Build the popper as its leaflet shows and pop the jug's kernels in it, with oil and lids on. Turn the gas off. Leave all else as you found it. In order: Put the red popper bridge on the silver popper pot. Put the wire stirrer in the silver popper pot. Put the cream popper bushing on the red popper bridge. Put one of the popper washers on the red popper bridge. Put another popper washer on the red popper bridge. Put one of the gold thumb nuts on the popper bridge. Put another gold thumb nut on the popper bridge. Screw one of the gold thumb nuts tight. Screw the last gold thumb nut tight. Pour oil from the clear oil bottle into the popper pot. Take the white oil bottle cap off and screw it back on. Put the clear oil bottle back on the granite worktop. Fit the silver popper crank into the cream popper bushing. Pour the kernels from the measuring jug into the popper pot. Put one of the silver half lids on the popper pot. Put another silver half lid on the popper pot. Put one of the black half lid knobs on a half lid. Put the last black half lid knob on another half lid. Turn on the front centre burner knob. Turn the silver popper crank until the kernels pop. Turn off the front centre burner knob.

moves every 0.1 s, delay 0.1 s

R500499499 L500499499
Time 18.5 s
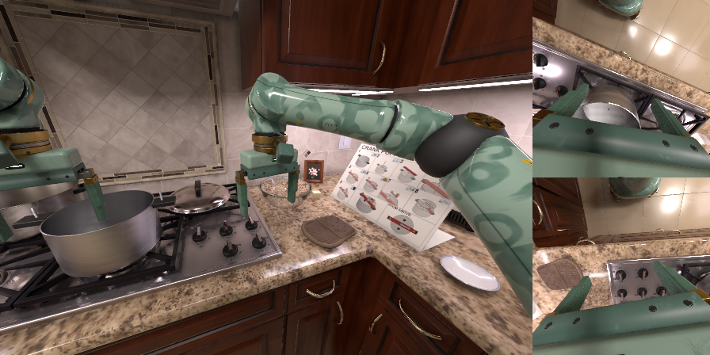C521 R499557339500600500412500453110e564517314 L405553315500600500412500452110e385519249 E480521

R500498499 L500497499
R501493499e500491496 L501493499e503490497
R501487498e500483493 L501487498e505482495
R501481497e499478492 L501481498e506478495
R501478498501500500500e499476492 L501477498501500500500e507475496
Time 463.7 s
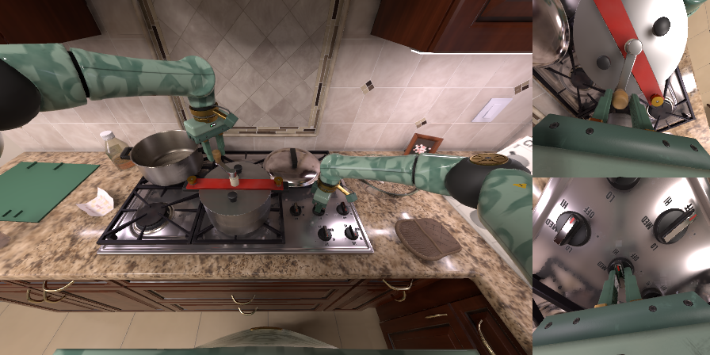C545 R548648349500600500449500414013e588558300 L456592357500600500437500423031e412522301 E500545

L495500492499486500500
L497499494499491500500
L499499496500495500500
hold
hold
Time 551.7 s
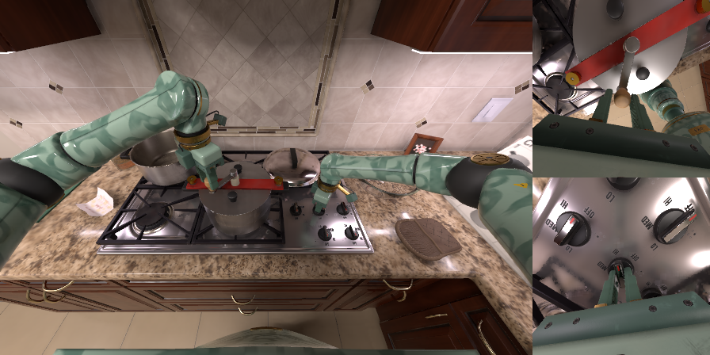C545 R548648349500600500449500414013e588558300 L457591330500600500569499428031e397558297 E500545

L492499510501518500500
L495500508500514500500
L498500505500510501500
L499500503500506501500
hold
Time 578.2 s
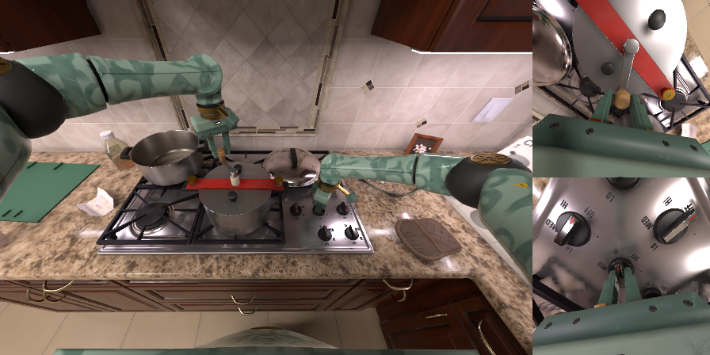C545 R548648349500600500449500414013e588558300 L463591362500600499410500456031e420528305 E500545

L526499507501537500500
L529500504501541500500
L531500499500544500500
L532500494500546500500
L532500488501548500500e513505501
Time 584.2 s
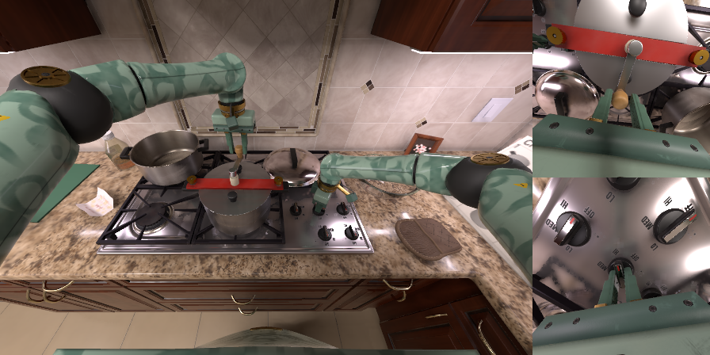C545 R548648349500600500449500414013e588558300 L470591364500600500400500494031e428529306 E500545

L474499494500461500500e478485494
L477500491500463500500e478488494
L481500489499466500500e477494493
L484500488499470500500
L487499488500475500500
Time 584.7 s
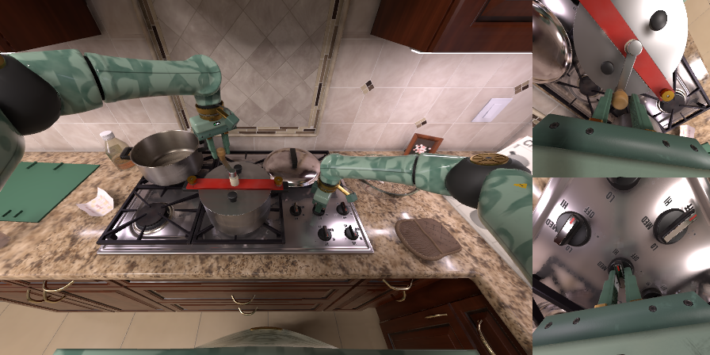C545 R548648349500600500449500414013e588558300 L459592359500600500425500434031e416524303 E500545

L490499488500478500500
L492499490499482500500
L495500492499486500500
L497500495500491500500
L498500497500495501500
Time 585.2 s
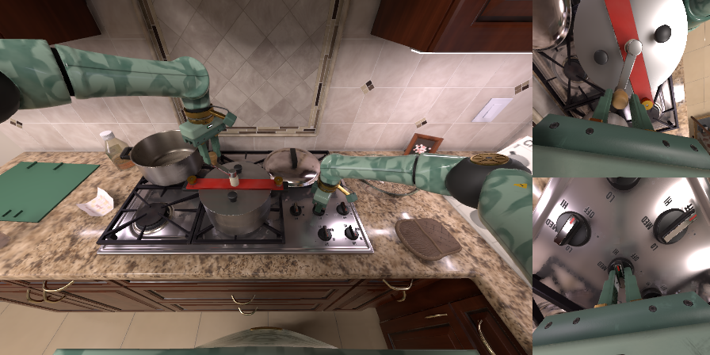C545 R548648349500600500449500414013e588558300 L455592355500600500448500415031e410520300 E500545

hold
L501499499500499500500
hold
hold
hold
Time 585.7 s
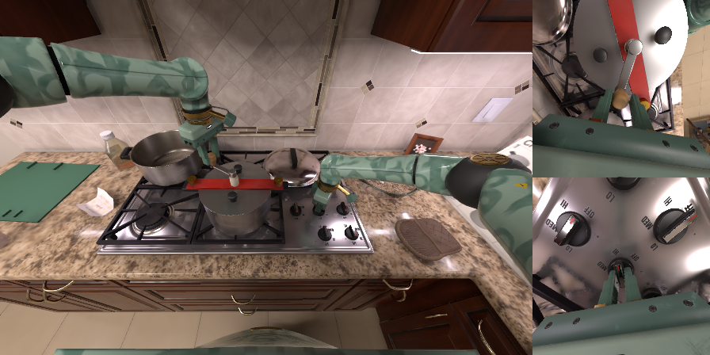C545 R548648349500600500449500414013e588558300 L454591354500600500450500413031e410519299 E500545

hold
hold
hold
hold
hold
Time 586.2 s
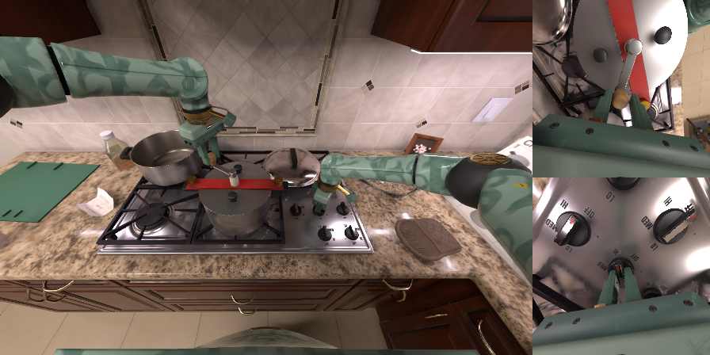C545 R548648349500600500449500414013e588558300 L454591354500600500450500413031e410519299 E500545

hold
hold
L501500501500502500500
L502500502500504500500
L504500504500508500500
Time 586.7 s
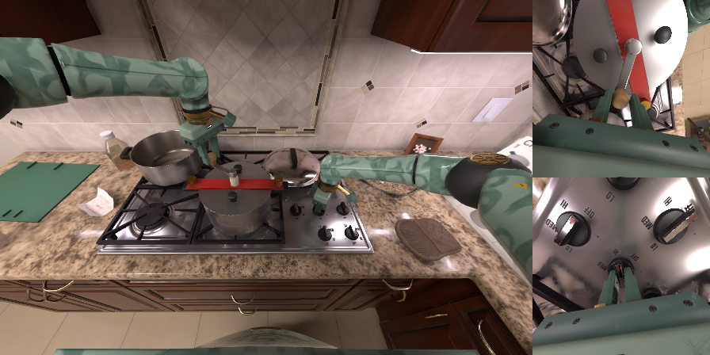C545 R548648349500600500449500414013e588558300 L455592355500600500447500415031e410520300 E500545

L506499507500512500500
L508500509500516500500
L510500510500519500500
L512500511500524501500
L516499512500528500500
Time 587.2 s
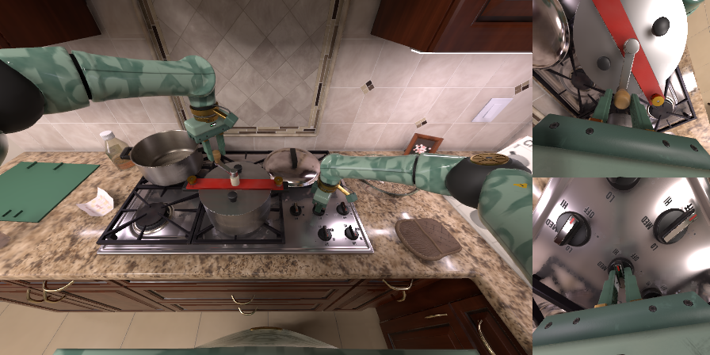C545 R548648349500600500449500414013e588558300 L459592360500600500423500436031e416524303 E500545

L520499511500531500500
L523500510501534500500
L526500507501538500500
L529500504501542500500
L531500499501544500500
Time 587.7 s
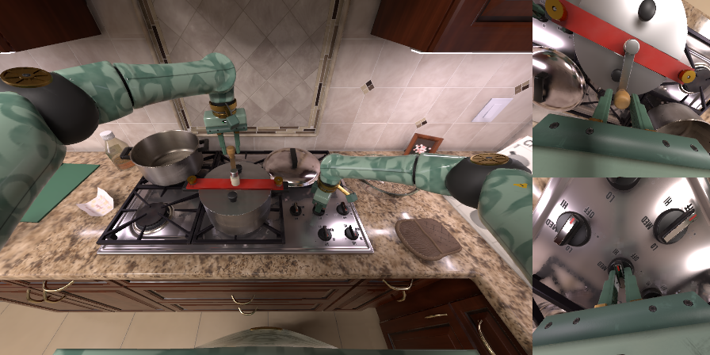C545 R548648349500600500449500414013e588558300 L471591364500600500400500497031e428531307 E500545

L532500494500546500500
L531500488500548500500
L530500482500550500500
L526500476500552500500e501503500
L522500471500553500500
